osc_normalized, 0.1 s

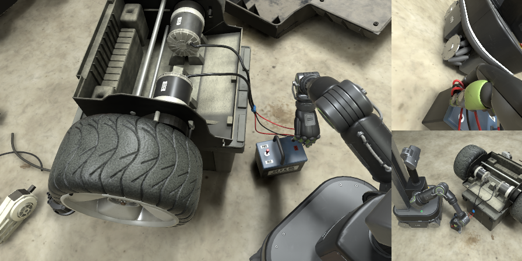R 361 -227 129, 5 7 -100, -86 51 -1, 0, tips 15 45 113, 18 73 113, 7 50 63, -12 48 56, -26 45 52. Camera 172 295 1119, 42 -23 -88, -63 -77 -10

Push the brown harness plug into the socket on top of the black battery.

[0.000, 0.000, 0.000, 0.000, 0.000, 0.000, 1.00, 0.000, 0.000, 0.000, 0.000, 0.000, 0.000, 0.000, 0.000, 0.000, 0.000, 0.000, 0.000, 0.000, 0.000, 0.000]
